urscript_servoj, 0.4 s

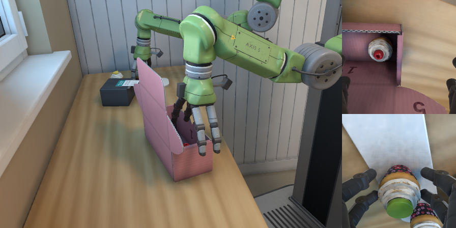R joints 43 13 48 41 38 -112 -61, 493 -567 839, 15 -10 -98, 57 82 0, 62, tips 18 -39 147, 18 39 147, -18 39 147, -18 -38 146. L joints -9 -1 64 56 60 -149 -20, 551 126 929, 11 0 -99, -1 100 0, 126, tips 18 83 143, 18 -82 143, -18 -82 143, -18 82 143. Torso joints 688. Base. Camera 816 722 1326, -29 -84 -46, -93 36 -6
servoj([0.7436, 0.2226, 0.8368, 0.7222, 0.6666, -1.9563, -1.0657]) # right
rq_move(130) # right
set_thumb([0.018, -0.039, 0.147]) # right
set_index([0.018, 0.039, 0.147]) # right
set_middle([-0.018, 0.039, 0.147]) # right
set_ring([-0.018, -0.038, 0.146]) # right
servoj([-0.1598, -0.0177, 1.1181, 0.9842, 1.0473, -2.6039, -0.3406]) # left
rq_move(0) # left
set_thumb([0.018, 0.083, 0.143]) # left
set_index([0.018, -0.082, 0.143]) # left
set_middle([-0.018, -0.082, 0.143]) # left
set_ring([-0.018, 0.082, 0.143]) # left
set_torso([0.688])
set_base([0.000, 0.000, 0.0000])

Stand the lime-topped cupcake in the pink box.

rq_move(150) # right
set_thumb([0.018, -0.034, 0.146]) # right
set_index([0.018, 0.034, 0.147]) # right
set_middle([-0.018, 0.034, 0.146]) # right
set_ring([-0.018, -0.033, 0.147]) # right
rq_move(1) # left
set_base([0.000, 0.000, -0.0003])
